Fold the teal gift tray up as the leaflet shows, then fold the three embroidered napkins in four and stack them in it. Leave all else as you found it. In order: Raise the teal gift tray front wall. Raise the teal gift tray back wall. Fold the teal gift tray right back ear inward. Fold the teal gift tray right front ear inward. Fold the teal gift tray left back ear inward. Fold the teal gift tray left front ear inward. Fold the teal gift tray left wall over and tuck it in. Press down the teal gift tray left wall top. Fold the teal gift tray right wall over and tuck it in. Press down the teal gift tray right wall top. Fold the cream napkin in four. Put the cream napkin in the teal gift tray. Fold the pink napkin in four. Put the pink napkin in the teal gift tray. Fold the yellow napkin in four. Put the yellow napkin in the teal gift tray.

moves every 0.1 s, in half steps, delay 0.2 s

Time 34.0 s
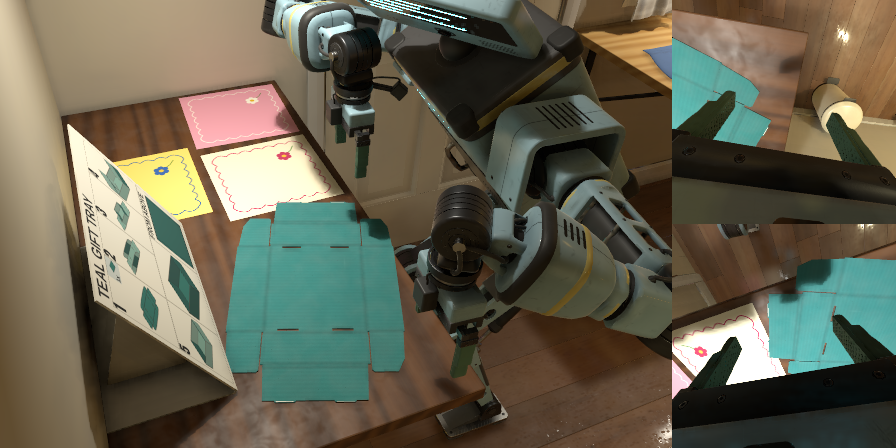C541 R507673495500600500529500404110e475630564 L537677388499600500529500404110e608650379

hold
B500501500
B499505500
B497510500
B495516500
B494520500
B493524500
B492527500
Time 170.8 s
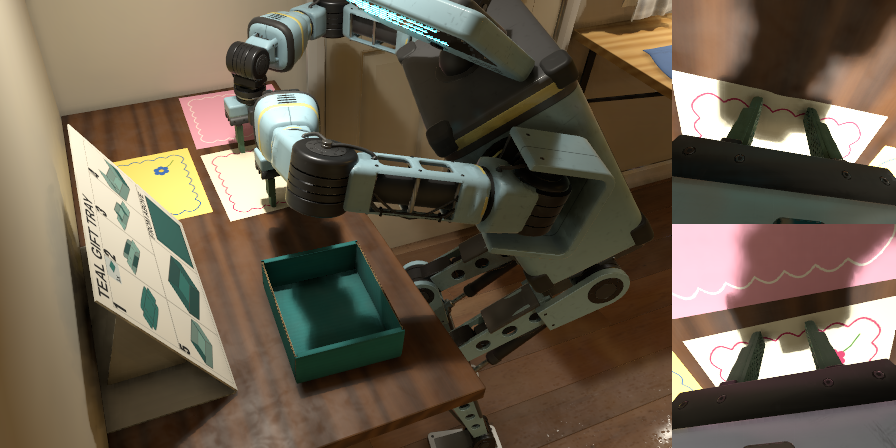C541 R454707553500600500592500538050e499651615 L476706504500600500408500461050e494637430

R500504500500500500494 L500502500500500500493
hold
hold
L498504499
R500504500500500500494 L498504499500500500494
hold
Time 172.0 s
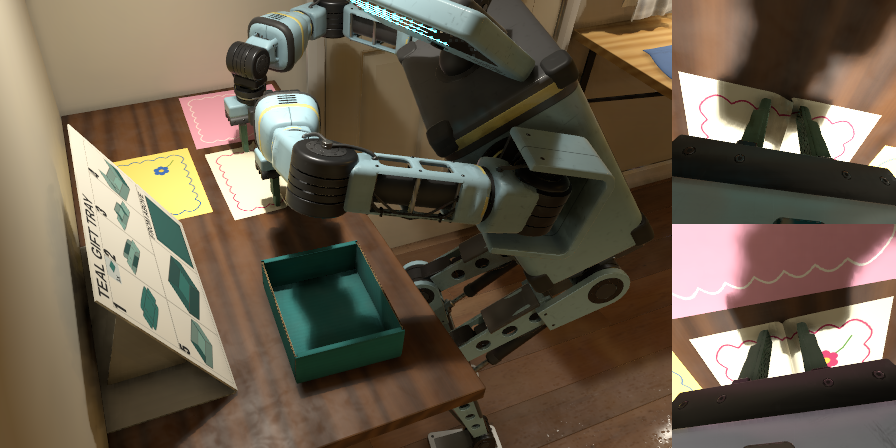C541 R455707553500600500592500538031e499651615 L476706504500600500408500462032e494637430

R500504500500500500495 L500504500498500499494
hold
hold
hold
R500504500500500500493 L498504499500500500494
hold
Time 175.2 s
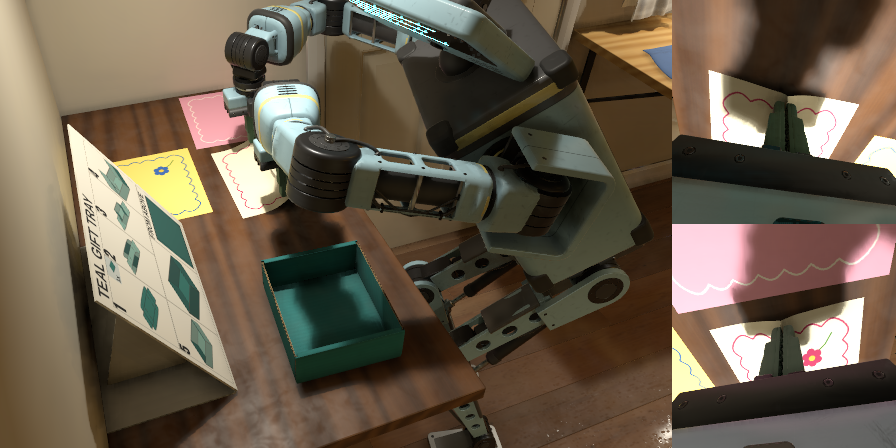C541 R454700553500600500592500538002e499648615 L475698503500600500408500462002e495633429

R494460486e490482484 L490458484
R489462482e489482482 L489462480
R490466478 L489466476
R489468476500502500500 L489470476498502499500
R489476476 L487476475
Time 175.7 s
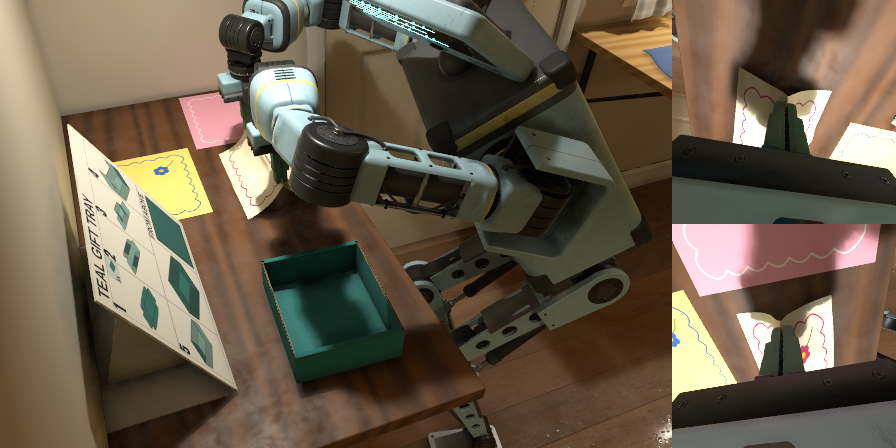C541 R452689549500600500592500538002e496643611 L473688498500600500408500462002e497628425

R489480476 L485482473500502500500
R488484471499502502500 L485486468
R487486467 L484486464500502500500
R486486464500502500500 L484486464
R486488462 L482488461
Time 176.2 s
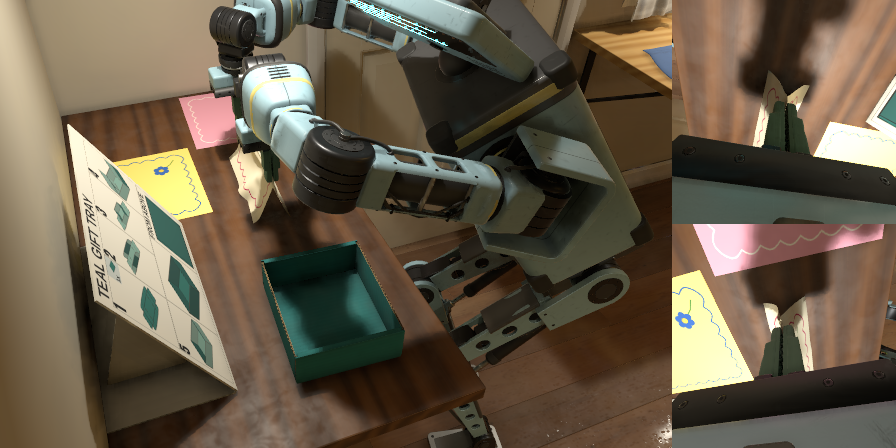C541 R449683541500600500593500537002e492640603 L469682490500600500407500464002e499627419

R484490462500502500500 L481490461500502500500e511494472
R482490461 L479492460
R482492461499502502500 L478494462500502500500
R480496463 L478498462
R479498466500502500500e490490464 L475498465498502499500
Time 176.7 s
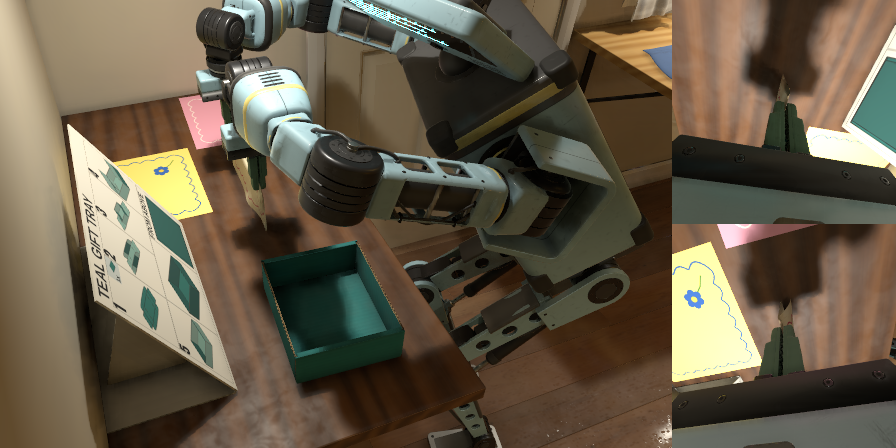C541 R445680530500600500594500535002e488639592 L463680479500600500406500465002e501626412

R478500468500504500500 L474500469
R479500473 L476500474500502500500
R484500478 L479500479
R488500486 L486500485499502502500
R492500491500502500500 L492500491
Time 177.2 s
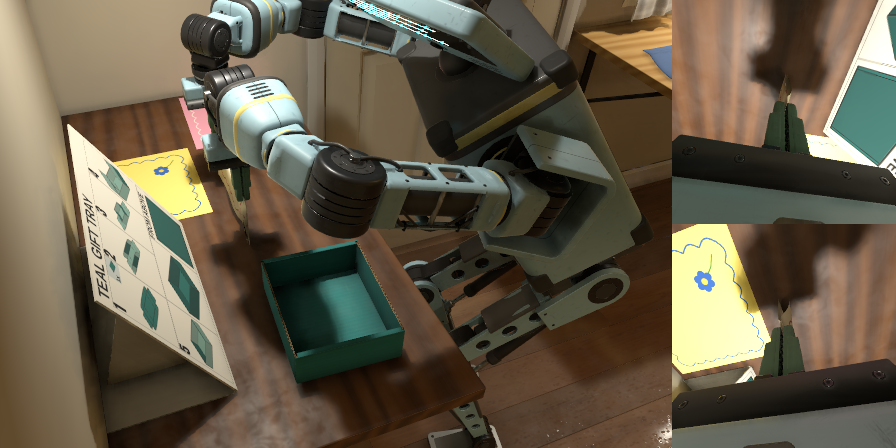C541 R439680522500600500594500533002e485637583 L457679471500600500406500467002e502628409

L497500497
L498500499
hold
hold
hold
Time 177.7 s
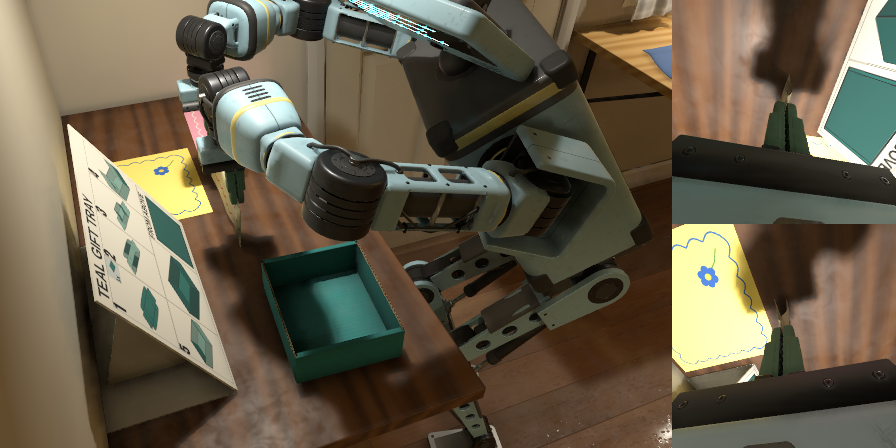C541 R438680521500600500595500532002e485637581 L456679470500600500406500467002e502628409

hold
hold
L502500501
R501500498
hold
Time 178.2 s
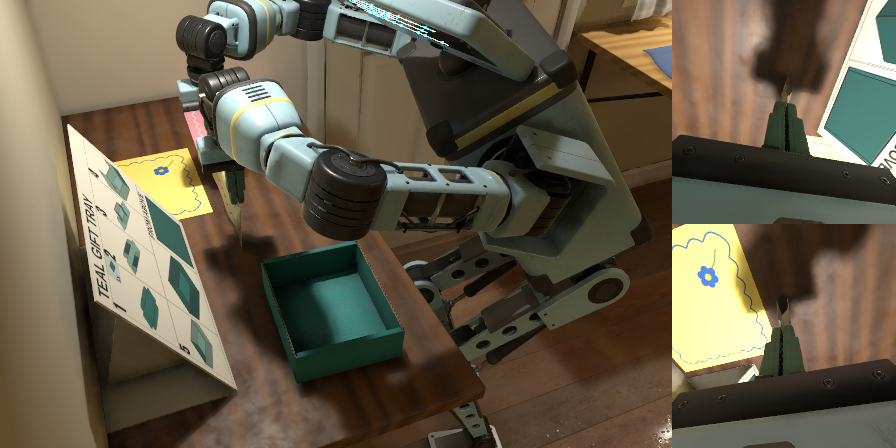C541 R438680521500600500595500532002e485637581 L456679470500600500406500467002e502628409

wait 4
R502500501 L502500501
R504502501499500502500 L504502501
R507506504499500504500 L508504502499500504500
R511508505498500506500 L511508503498500506500
R515510507498500508500 L515510505498500508500
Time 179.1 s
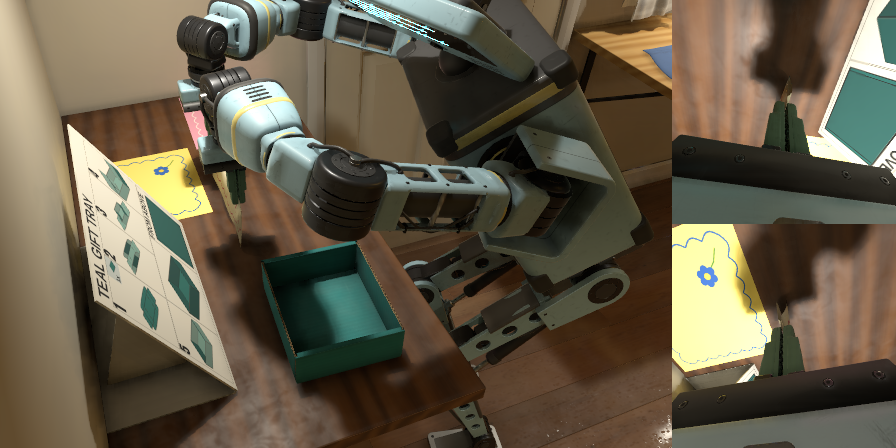C541 R439681521499600500595501532002e485638582 L457680470499600500406499467002e502628408

R517512505495500509500 L517512507497500510500
R517514505495500509500 L519514508497500511500e506490493
R517516507497500511500 L519514506497500511500e506490493
R519516508496500513500 L517516505497500511500e506490495
R519516508496500513500 L517518507497500511500e502494499
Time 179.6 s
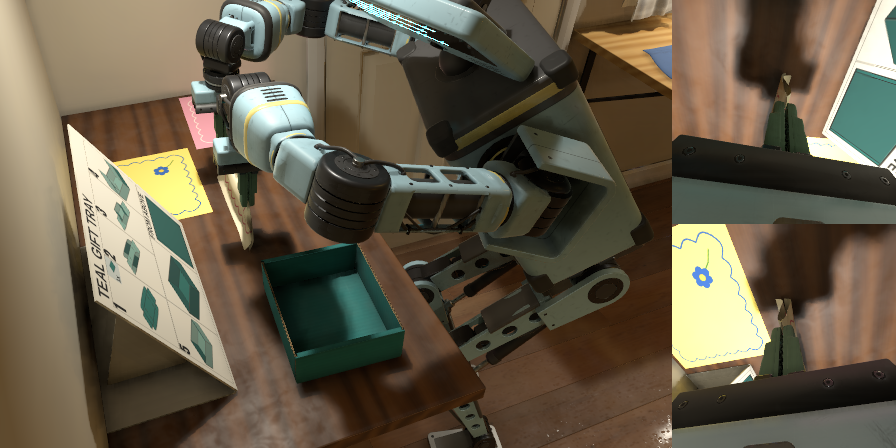C541 R443684523491600497594510532002e487640591 L461683472490599497406490467002e504627406

R517518505495500511500 L517516507494500513500e501500498
R515518505495500511500 L517516505494502513500e499500502
R517518507496500513500 L517518505496502513500e502494501
R517516505496500513500 L517516505496500513500
R517516505496500513500 L517516505496500513500
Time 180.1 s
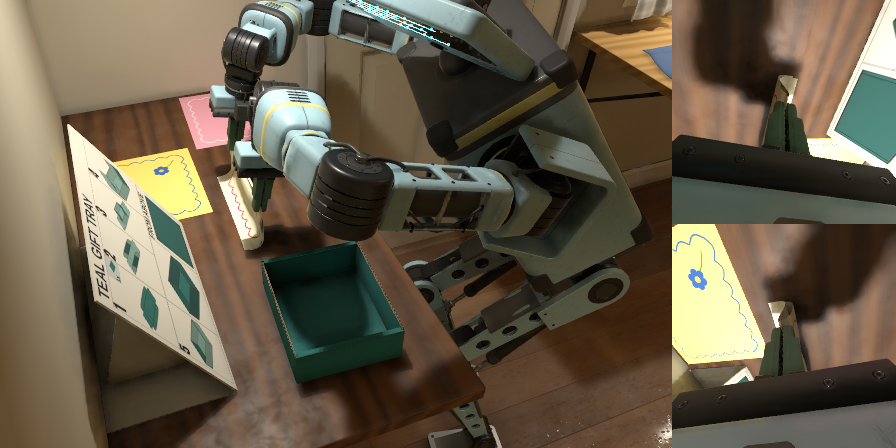C541 R448689525479597492592523532002e490642600 L466688474478597492408477469002e504625406

R517518507496500513500 L517516505496500513500
R517518507494500513500 L517516507496500513500
R517516505493500515500 L517514507495500515500
R517514505495500515500 L517514505493500515500
R517514505495500515500e513504521 L519514506493500515500
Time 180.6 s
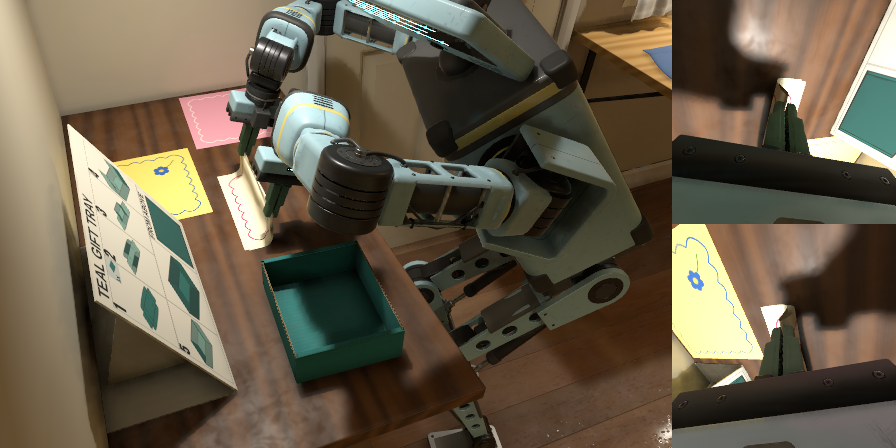C541 R453693526466593488588536530002e493646607 L470692475466593488412464470002e503624408

R519516508495500515500 L519516506495500515500
R519514508495500515500 L517514505495500515500
R517514505496500513500 L517514507496500513500
R519516506494500513500 L519514508496500513500e493492529
R519514506494498513500 L521514506496500513500e493492529
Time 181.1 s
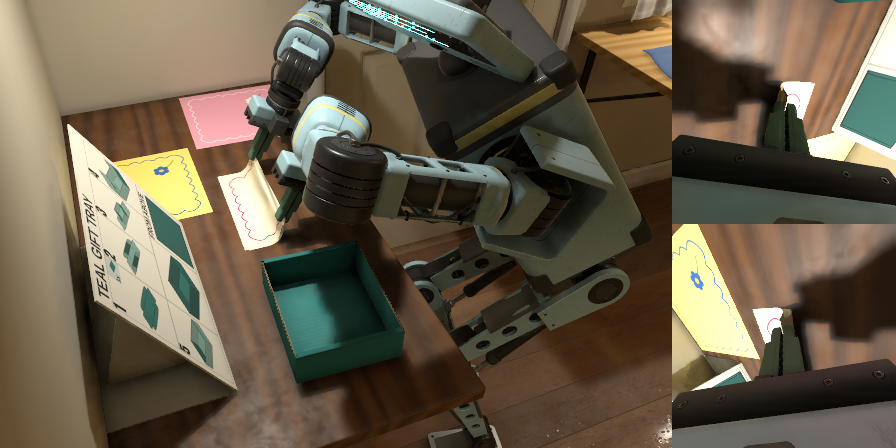C541 R458697528453587484582550528002e497648613 L475696477453587484418450472002e502624414

R519512508497498511500 L521512506497500511500
R519514506497500510500 L519514506495500509500
R519512506497500511500 L517512507495500509500
R517510505497500510500 L515510505497500510500
R513508504498500508500 L513506504498500508500
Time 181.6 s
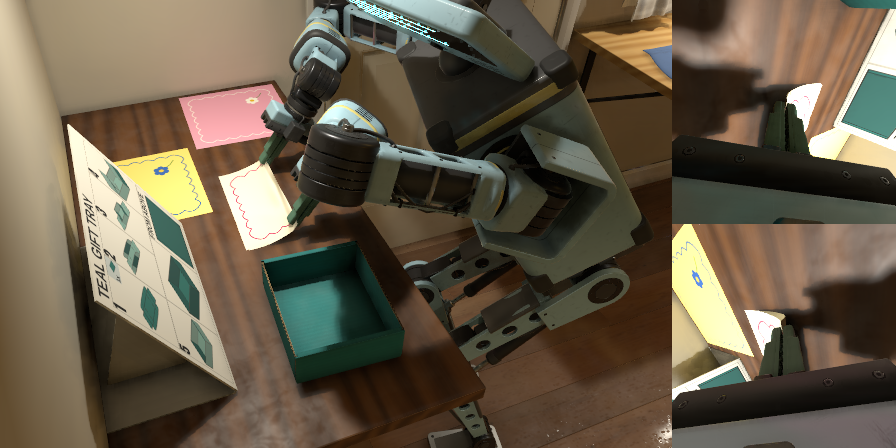C541 R463701529444580480576560526002e500653617 L481700479444580480424440474002e499624422

R508506502 L510504503499500504500
R506504502499500502500 L505504504499500502500
L502502501499500502500
hold
R500500500
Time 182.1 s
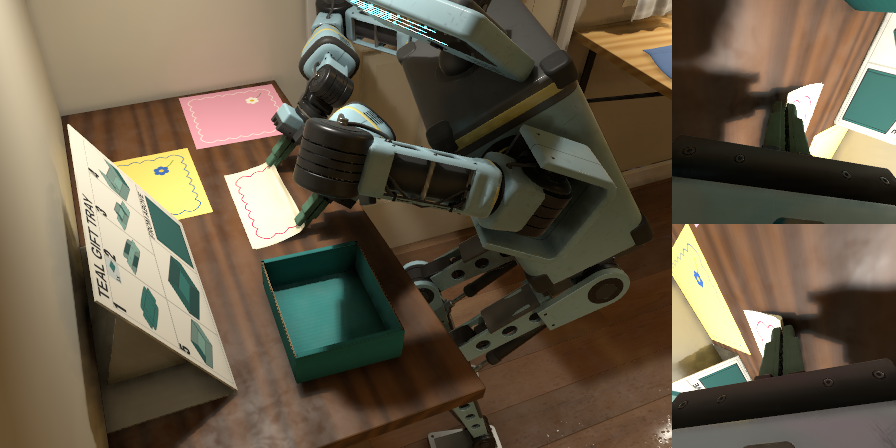C541 R466702530440577479573564525002e501654618 L483702480440577479427436475002e498625425

hold
hold
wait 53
R500500500500500500518 L500500500500500500518
hold
hold
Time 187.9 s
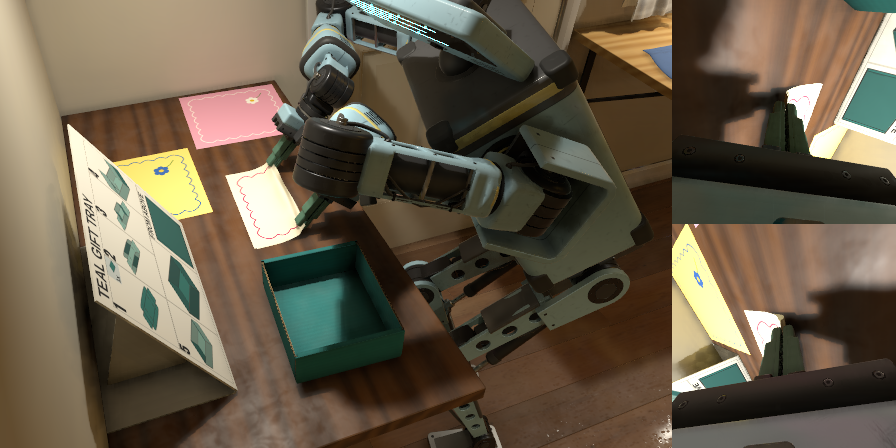C541 R466702530440577479573564525005e501654618 L483701480439577479427436475005e498625425

hold
R500500500500500500489 L502500501500500500489
R506498502 L506498502
R511496505501500498511 L511496503501500498500
R519490508501500496500 L519490506501500496510
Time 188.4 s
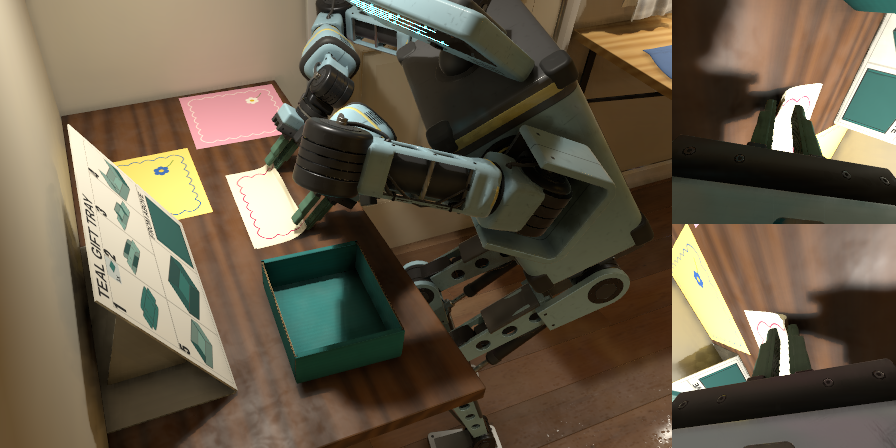C541 R466702531440577479573564525007e501654619 L484701480439577479427436475020e498625425

R523486507502500494508 L522486509502500494504
R525484508503500490500 L524484509503500490500
R524482509504500487503 L525482508504500487503
R520478508507500485500 L519480506505500485500
R513476504507500483503 L513478504505500483503
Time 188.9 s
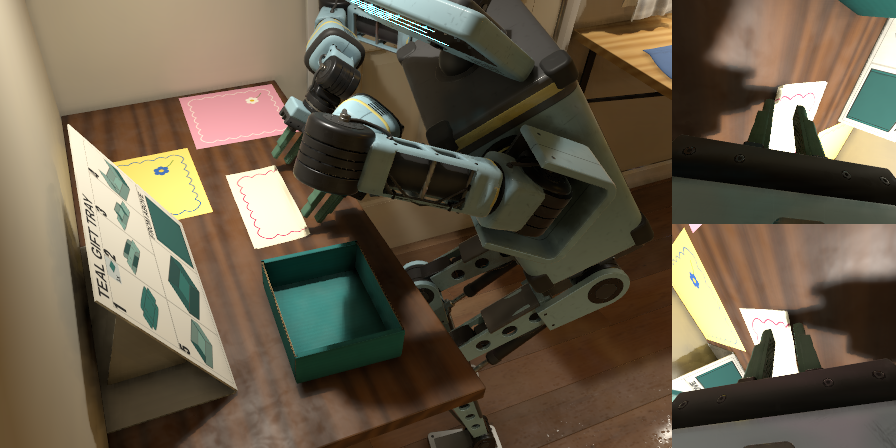C541 R472699533446582481577558527027e503651620 L490698482445582481423442474027e499623425

R508476502506502481500 L508476502508500480500
R504476501507500477504e493470489 L504474501509500478504
R502474501509500478500e490466484 L502474501507500477500
R500472500508500480500 L500474500506500479500
R496478499505500483500 L498480499505500483500
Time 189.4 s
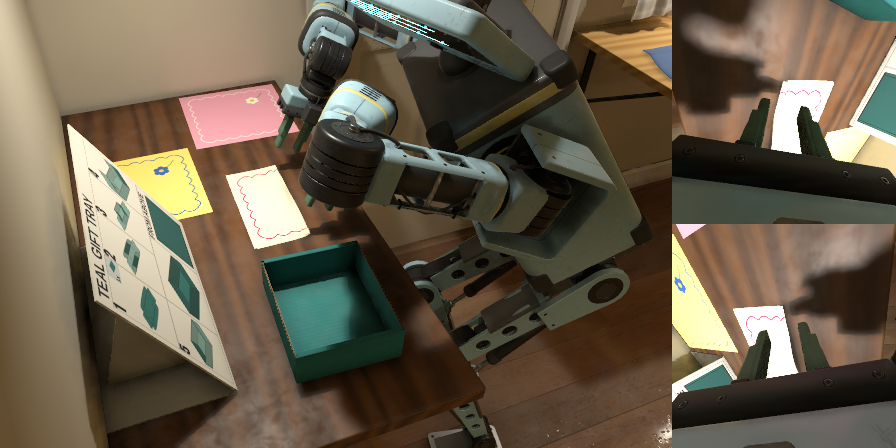C541 R474692534462591487586541530034e501643617 L492691483462592487413460470034e502622416

R496484499504500487500 L496486499503500489500
L496492501502500494500
R498498499
L500500500
hold
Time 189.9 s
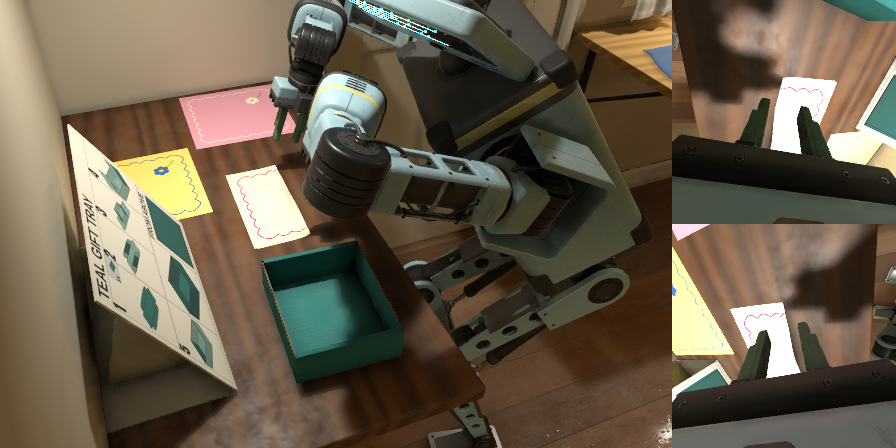C541 R474688533471595490590531531034e499641615 L492687483471595490410469469034e503622412

hold
R499500502 L498500499501496498500
R497500503501500498503 L498500501502494499503
R493500508 L495500503503490497500e502494501
R492500512501500496506 L491498502503486497500
R489500515501500496500 L489498503504482495500
R484500518501500496500 L488498505507476492500
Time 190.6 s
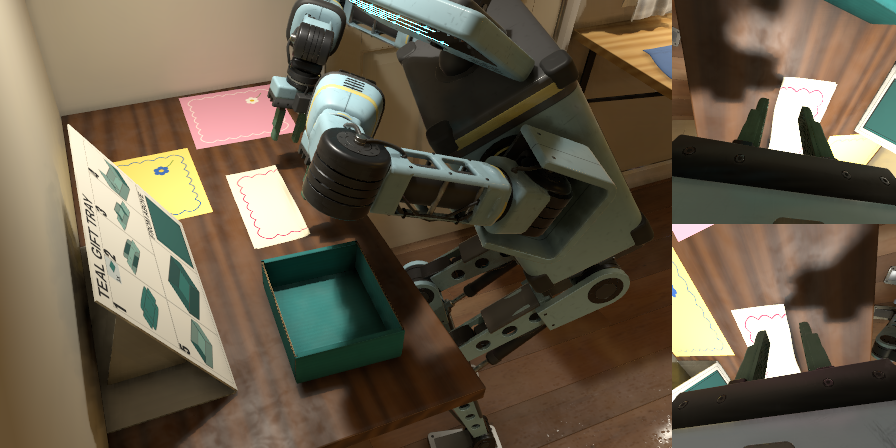C541 R473688535472595490590530531040e500641616 L491687483473596490411471463037e503622413

R483500520502500494500 L486498506509474492500
R483498522502500492505 L483498507507472492503
R483500522502500494500 L483498507507472492500
R483500522504500495503 L485500508507472492500
R483500522504500495500 L484500510509472492500
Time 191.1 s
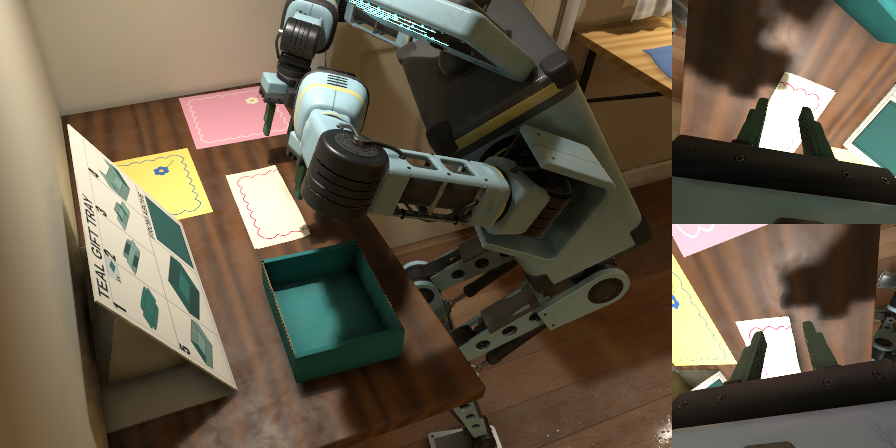C541 R469688540477597492592524532045e502642618 L487686484483598491421481442040e502624413

R483500522502500494503 L484500510509474492500
R483500522502500494500 L484500510507474492500
R483500520502500494500 L486500512507472492503
R483500522502500494500 L484500512509472492500e498500506
R483500522504500495506 L484500510509472492500e499500504
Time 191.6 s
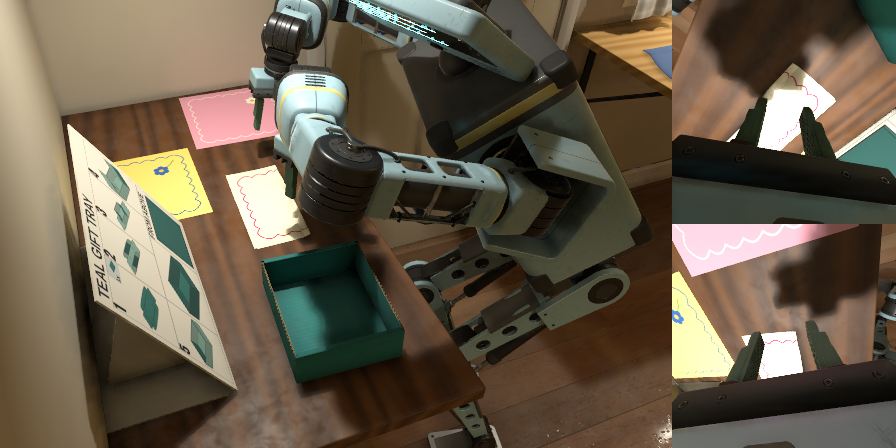C541 R464688546483598494593518532051e503643620 L483686487493600494438491422040e500627415

R485500523504500495500 L484500512506472493500
R485500521502500494503 L486502512504472495500
R483502522502500494500 L484502512503472497500
R483504522501500496504 L484502512502472501503
R485504521501500496500e503496503 L483502514500470500500
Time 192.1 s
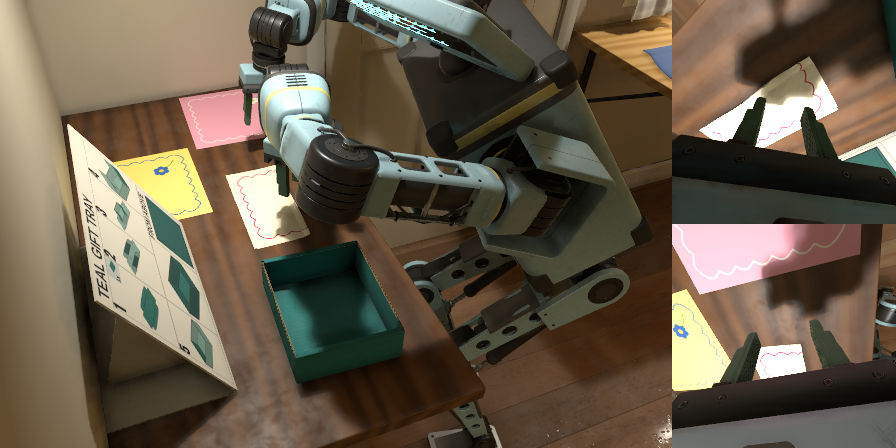C541 R460688552488599496594512533060e503643620 L478686490500600499461500408043e499628417

R485506521501500496503 L483504514500470500500
R483506520502500494500 L483506514500470500500
R483508522502500494504 L481508513499470502500
R483508520503500497500 L483508516499470502500
R485510521503500497503 L485508516500470500503e498494520
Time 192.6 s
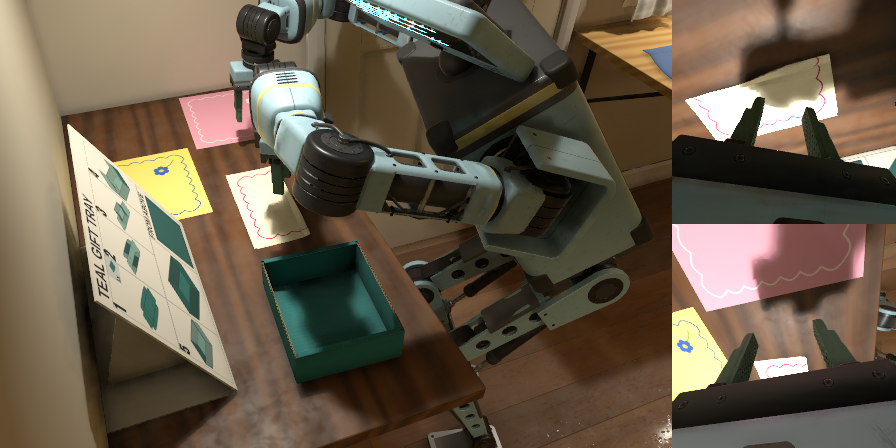C541 R455690558493600497594507533071e504643621 L474688494501600500488500401046e498628422

R485512521501500496500 L485510516500470500500
R485512523502500494504 L483510516499472502500
R485512521 L483510516502472501500
R488510519501500496500 L485510516502474501500
R489508515501500496500 L488508513500478500500
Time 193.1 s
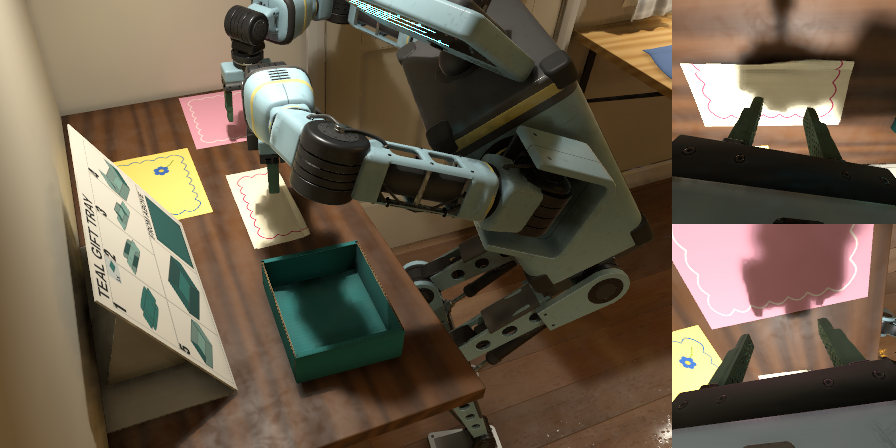C541 R451693564497600499594503533078e504645621 L469690498500600500517500401049e497628428

R492508512 L490506512500482500500
R493506508501500498500 L493506508500488500500
R496502505501500498503 L497504503500494500500
L499500502499496502500
L500500500
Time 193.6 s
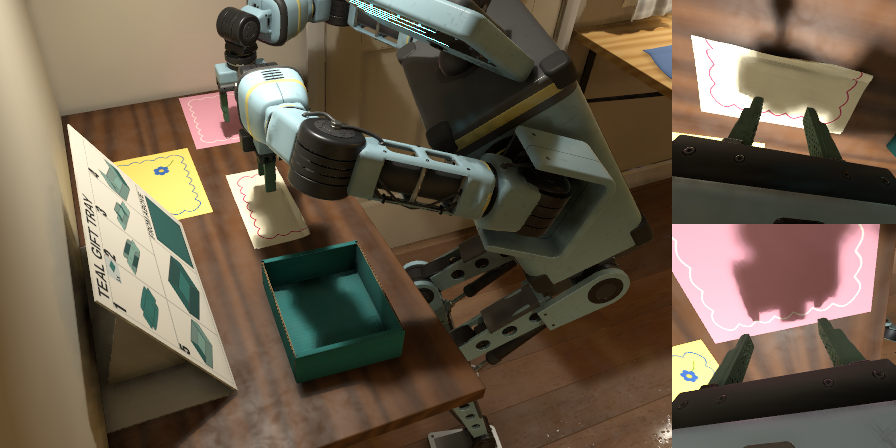C541 R448695567500600500594500533078e503646620 L466692501501600500533500406049e496629431

hold
hold
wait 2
L499508502
L499516502
L499524502
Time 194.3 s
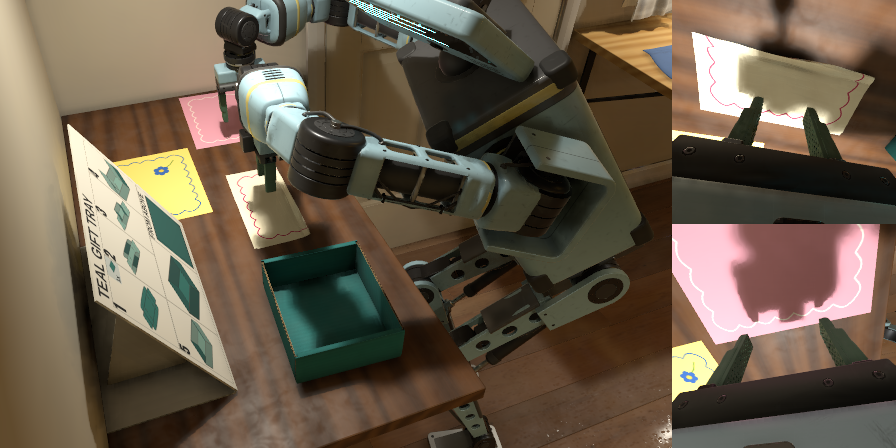C541 R448695567500600500594500533081e503646620 L466692501500600500534500406049e496629431

L499528502
L499530502
L499530502
L500530500e496512505
L500530500e498510501
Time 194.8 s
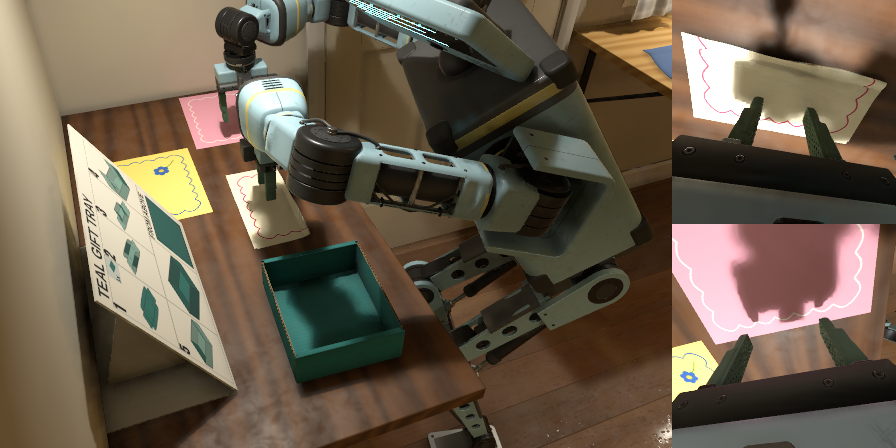C541 R448695567500600500594500533081e503646620 L466699502500600500534500406049e495634432

L500524500e498510501
L500518500e498506501
L500512500
hold
hold
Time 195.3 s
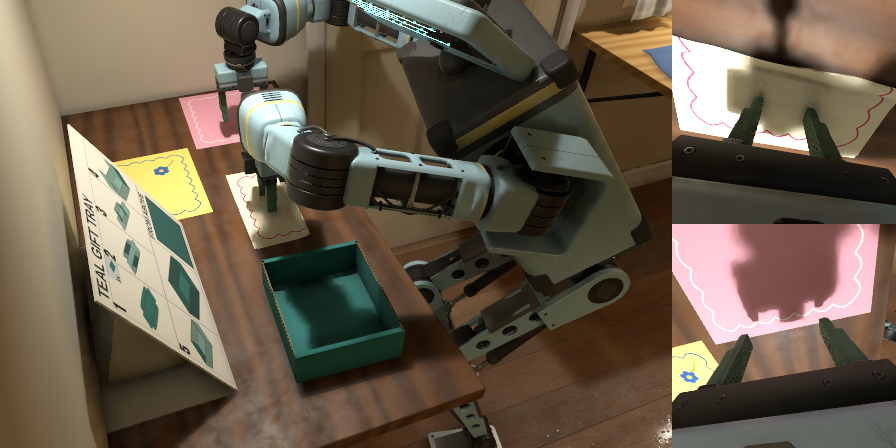C541 R449695567500600500594500533081e503646620 L466706502500600500535500406049e494636432

hold
L500502500501500498495
hold
hold
hold
L500502500498500499493
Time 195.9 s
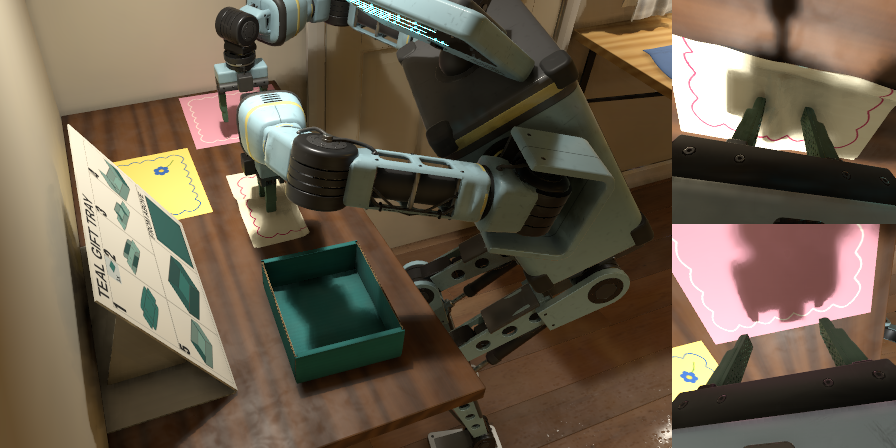C541 R449695567500600500594500533081e503646620 L466706502500600500535500406044e494636432

hold
L501502498500500500500
hold
L499502498500500500495
hold
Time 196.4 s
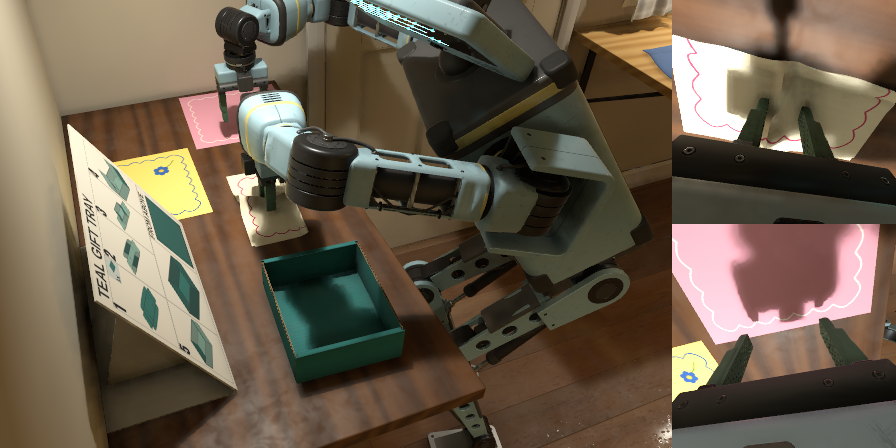C541 R449695567500600500594500533081e503646620 L466706502500600500535500406037e494636432

L500502500
L500502500
L500502500498500499493
hold
L500502500500500500500
hold
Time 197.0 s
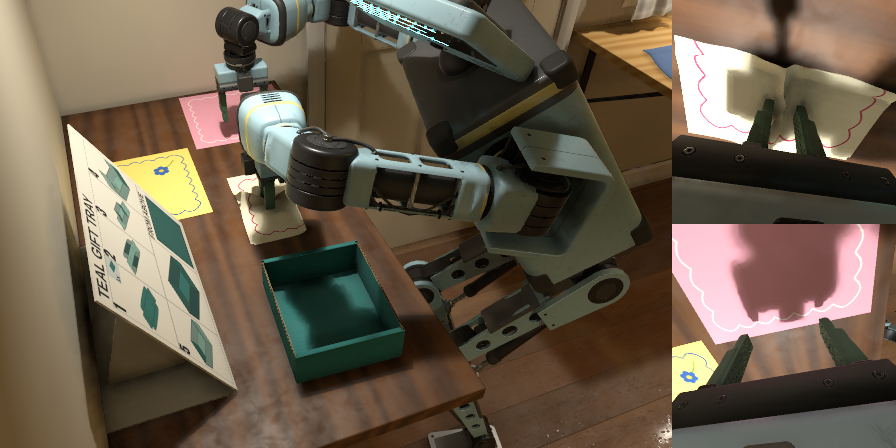C541 R449695567500600500594500533081e503646620 L466706502500600500535500406025e494636432

L501502498500500500495
hold
hold
hold
L500502500500500500493
hold
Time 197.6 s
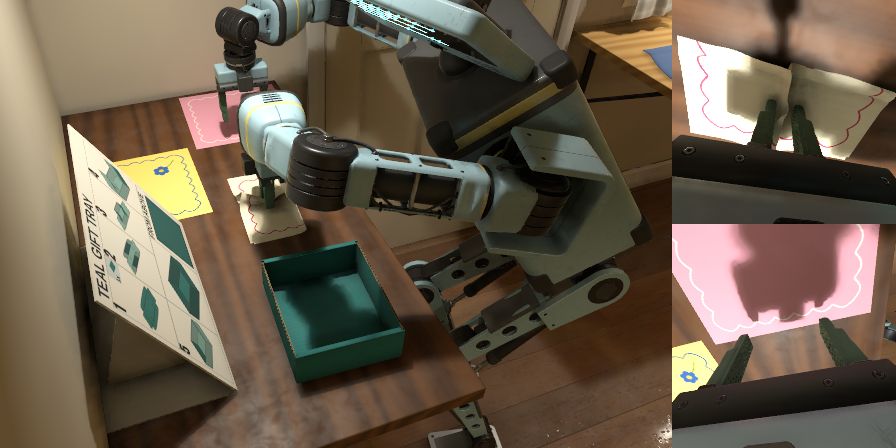C541 R449695567500600500594500533081e503646620 L466706502500600500535500406020e494636432

hold
hold
L500502500498500499495
hold
L500502500500500500500
hold
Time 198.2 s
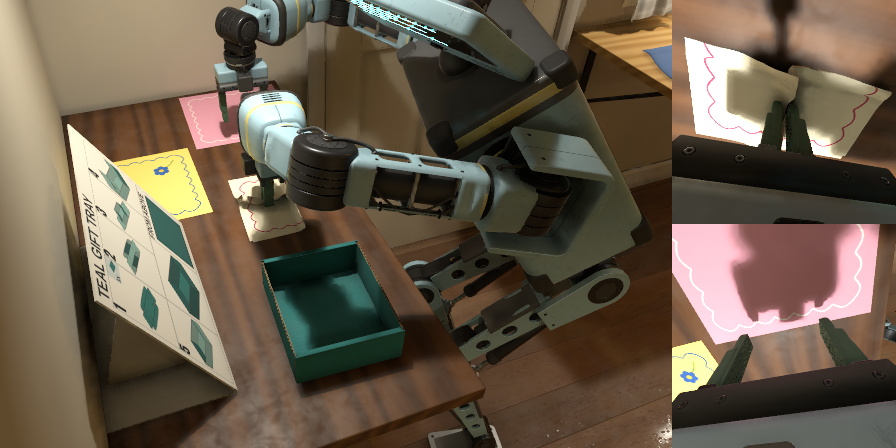C541 R449695567500600500594500533081e503646620 L466706502500600500535500406007e494636432

L501502498500500500495
hold
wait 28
L498498499
L498492499
L500480500
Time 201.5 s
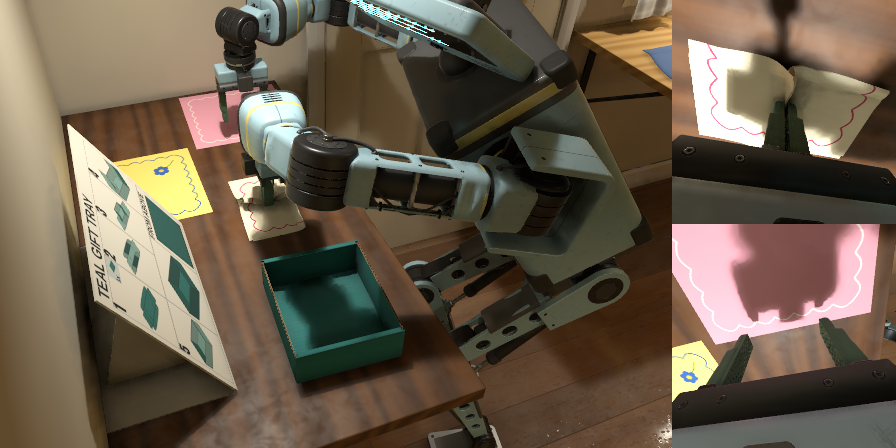C541 R449695567500600500594500533081e503646620 L466706502500600500535500406002e494636432

L500470500
L500466500
L500466500
L500466500
L500466500
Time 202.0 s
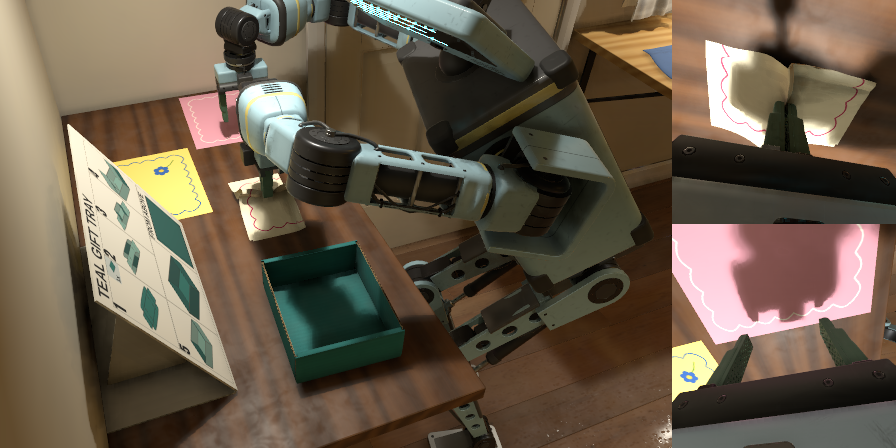C541 R448695567500600500594500533081e503646620 L466698502500600500534500406002e495632432

L500466500e506478502
L500466500e506478502
L500466500e506480500
L501466498
L502466494
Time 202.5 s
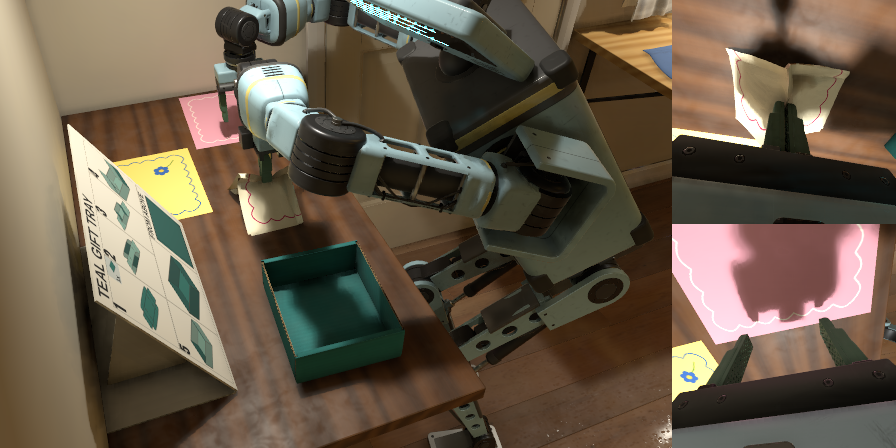C541 R448694567500600500594500533081e503646620 L466689502500600500534500406002e497627432

L502466492
L505466491
L507468492
L507470490
L505472489
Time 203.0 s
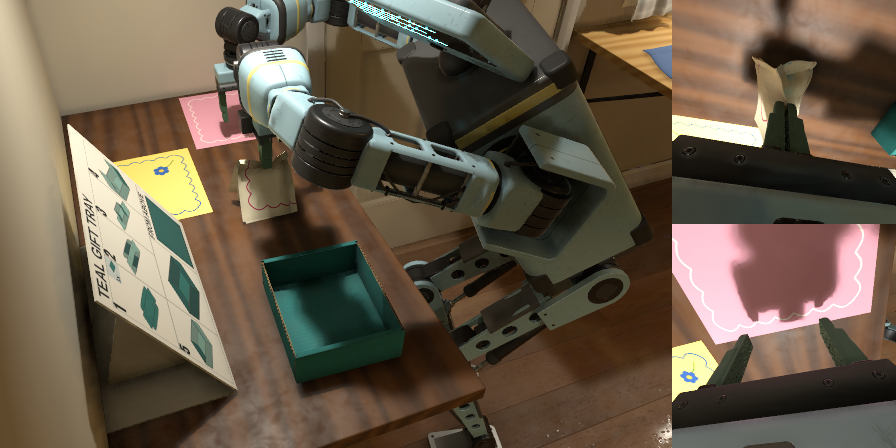C541 R448695567500600500594500533081e503646620 L467679500500600500534500406002e498623430

L505478491
L502488494
L501494498
hold
hold
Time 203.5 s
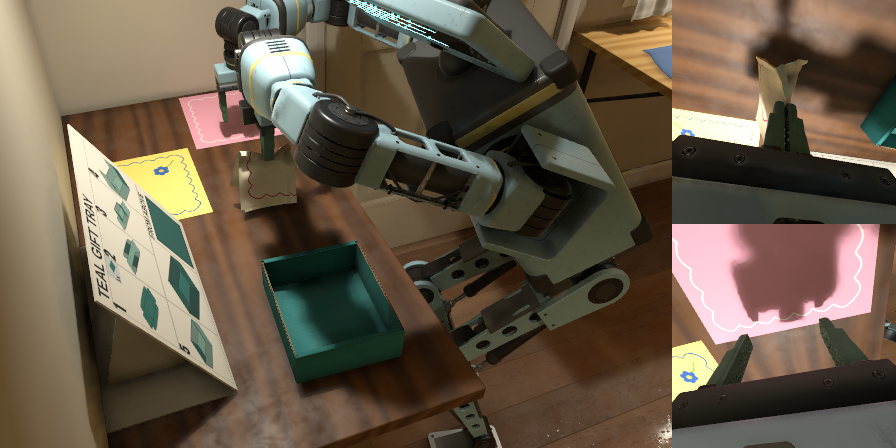C541 R448695567500600500594500533081e503646620 L468675498500600500534500406002e499621428

hold
hold
hold
hold
hold
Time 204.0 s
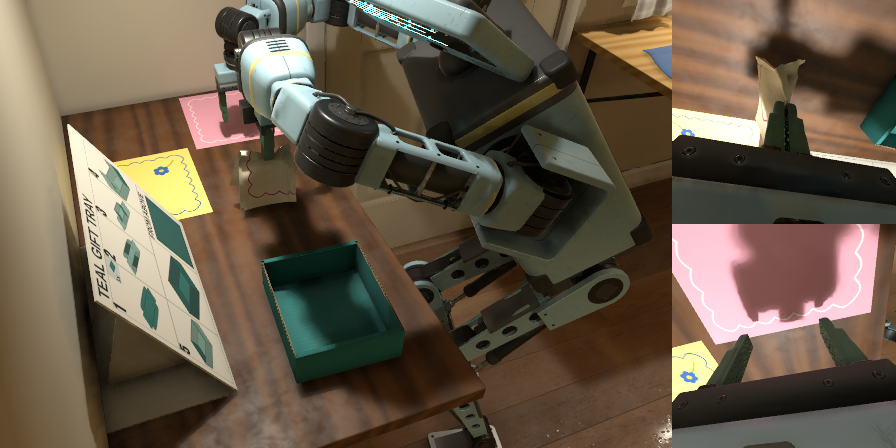C541 R448695567500600500594500533081e503646620 L468674498500600500534500406002e499621428

hold
L501498498
L502494494
L503488489502500501500
L507484483504500501500
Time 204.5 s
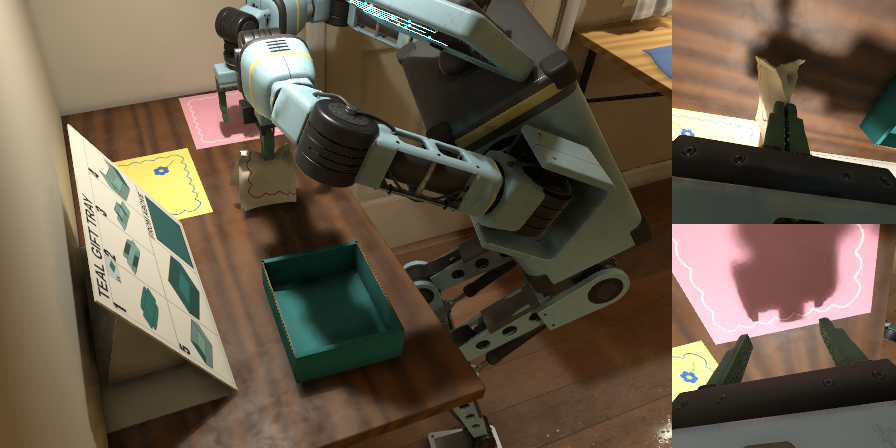C541 R448695567500600500594500533081e503646620 L468674498500600500534500406002e500620427

L509478476504500501500e511486470
L511472470504502501500e515482465
L514470469504502501500
L515472465506502500500
L515474463
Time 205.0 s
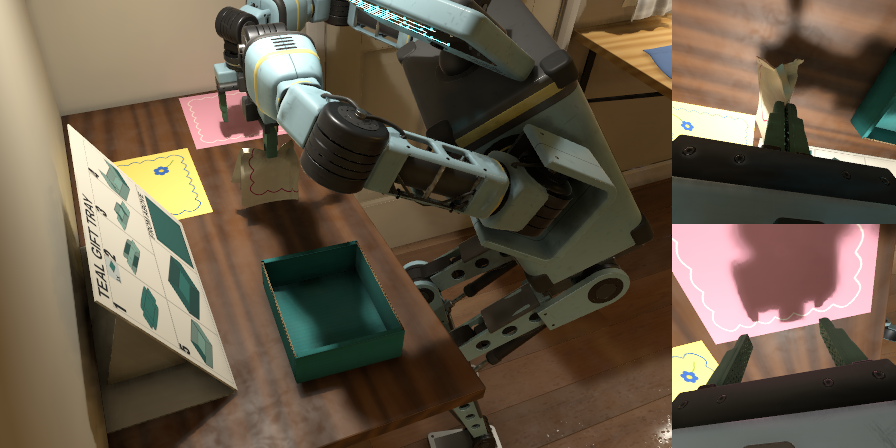C541 R449694567500600500594500533081e503645620 L471668491498600504533504406002e503617419

L515478463504500501500
L515482463506500502500
L516484461508502502500
L517486459508502502500
L518488460508500502500e528500450
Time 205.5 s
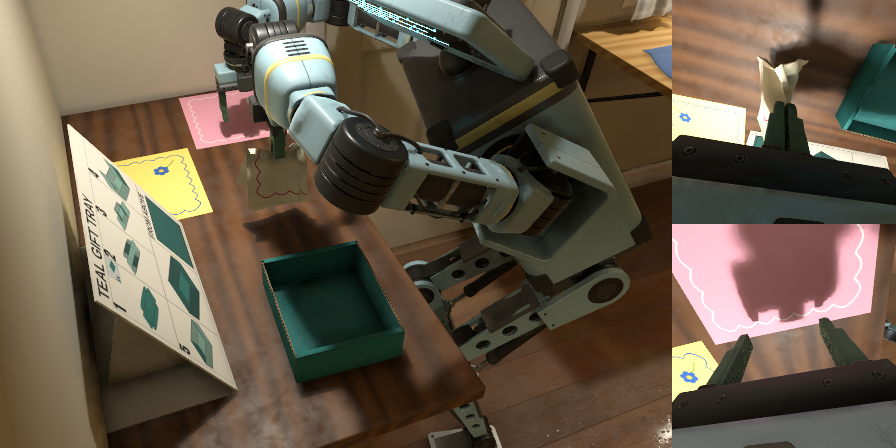C541 R448695567500600500594500533081e503645620 L475662480497600509532510406002e508617405

L518490460508500502500
L519490458508500502500e526516449
L518492455508500502500e523532446
L518494455508500502500e524532449
L519494458508500500500e532520451
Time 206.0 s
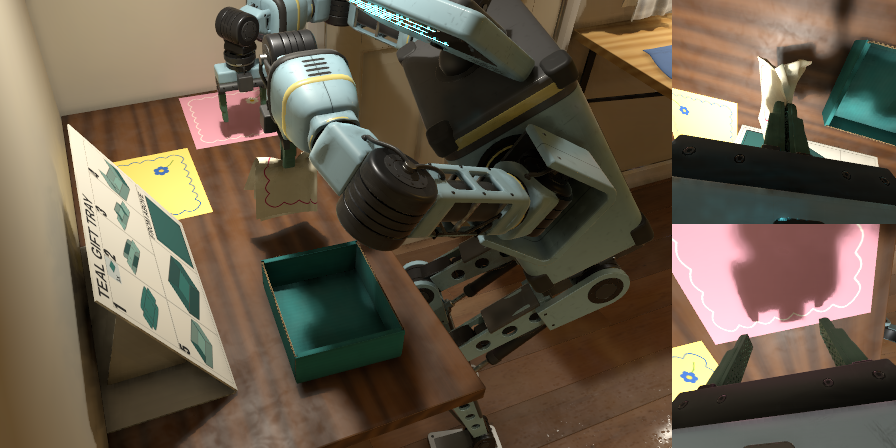C541 R449695567500600500594500533081e503646620 L480659469494598517532518407002e515621391

L519494458508500502500
L520498456508500502500
L518500453508500502500
L519500451506500502500
L521500450506500500500
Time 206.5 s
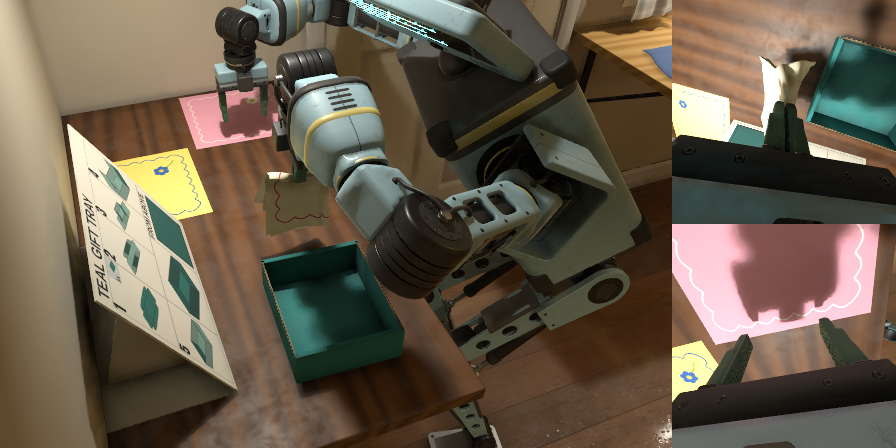C541 R448695567500600500594500533081e503646620 L486658456491597524531526409002e526626378

L521502450506500500500
L521502450506500502500
L518502453508500502500
L517504457508500502500
L515506465506500502500
